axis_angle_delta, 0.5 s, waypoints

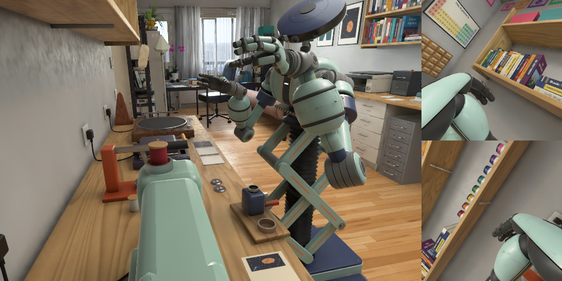R 442 3 353, 32 94 12, 91 -34 25, 96, tips 15 -12 123, 21 106 124, 4 106 125, -13 107 122. L 491 471 444, 99 -8 -14, -14 -91 -39, 78, tips 15 1 125, 24 -90 126, 6 -94 125, -10 -40 66. Camera 677 1074 445, -19 -93 -30, -98 20 -2

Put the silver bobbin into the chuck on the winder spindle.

right position: 0.1 0.1 -0.1
left position: 6.9 -1.4 -10.0; rotation: 0.24 0.95 -0.19 21.4; gripper: 4.0; thumb: 0.0 -2.0 0.0; index: 0.0 1.7 0.0; middle: 0.0 2.1 0.0; ring: 0.0 -0.1 0.0
